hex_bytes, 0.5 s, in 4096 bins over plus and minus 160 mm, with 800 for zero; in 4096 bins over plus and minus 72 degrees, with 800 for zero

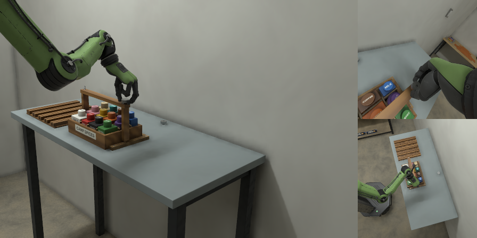R -180 377 1339, -7 99 11, 93 10 -34, 23, tips 15 26 125, 24 63 125, 6 64 124, -10 41 61. Base. Camera 557, 1 32 95, 100 -4 0

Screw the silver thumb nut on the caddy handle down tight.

81D7DD7FA71F6A7339BCD7FC83D7FF8017F07FF80D80F80B800800842800800800
